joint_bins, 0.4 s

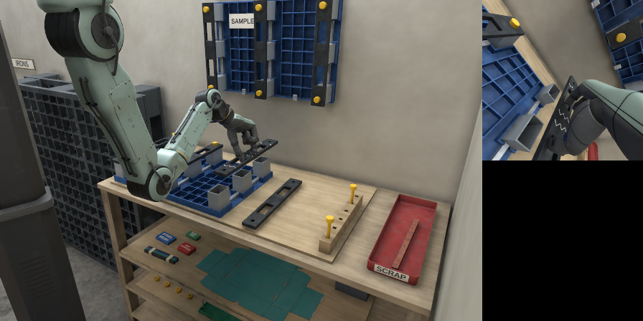R joints -26 11 114 -21 -86 -10, 592 165 967, 15 -36 -92, 93 38 0, 46, tips 20 12 149, 21 100 150, 8 54 76, -13 52 67. Torso joints 705. Base. Camera -75 -790 1447, 51 76 -40, 83 -56 -3

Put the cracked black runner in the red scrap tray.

132 128 130 131 128 124 68 128 128 128 128 128 128 128 128 128 128 128 128 128 128 128 128
